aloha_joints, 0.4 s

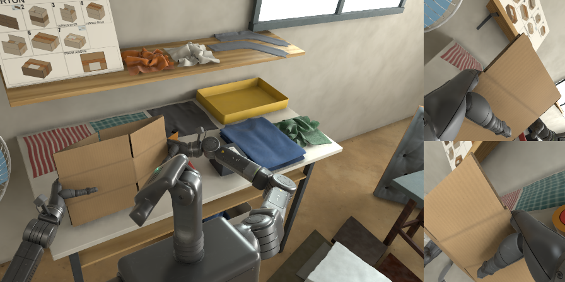R joints 67 54 -54 86 -46 39 -164, 597 -164 938, -13 96 -25, 99 14 1, 96, tips 15 -12 123, 21 105 124, 4 106 125, -13 106 121, -28 104 102. L joints 40 46 -31 117 46 -22 101, 555 101 967, 23 -97 -1, -97 -23 -1, 96, tips 15 12 123, 21 -106 124, 4 -106 125, -13 -107 122, -28 -104 102. Torso joints 177. Base. Camera -346 271 1805, 65 -48 -60, -53 -84 10
[0.695, 0.808, -0.542, 2.047, 0.805, -0.391, 1.761, 1.00, 0.015, 0.012, 0.123, 0.021, -0.106, 0.124, 0.004, -0.106, 0.125, -0.013, -0.107, 0.122, -0.028, -0.104, 0.102, 1.164, 0.942, -0.942, 1.504, -0.812, 0.678, -2.863, 1.00, 0.015, -0.012, 0.123, 0.021, 0.105, 0.124, 0.004, 0.106, 0.125, -0.013, 0.106, 0.121, -0.028, 0.104, 0.102, 0.177, 0.000, 0.000, 0.000]

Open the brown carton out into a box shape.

[0.667, 0.716, -0.500, 2.048, 0.699, -0.459, 1.794, 1.00, 0.015, 0.013, 0.123, 0.021, -0.106, 0.124, 0.004, -0.107, 0.126, -0.013, -0.107, 0.122, -0.028, -0.104, 0.102, 1.179, 0.935, -0.973, 1.533, -0.849, 0.631, -2.814, 1.00, 0.015, -0.012, 0.123, 0.021, 0.105, 0.125, 0.004, 0.106, 0.125, -0.013, 0.106, 0.121, -0.028, 0.104, 0.103, 0.177, 0.000, 0.000, 0.000]
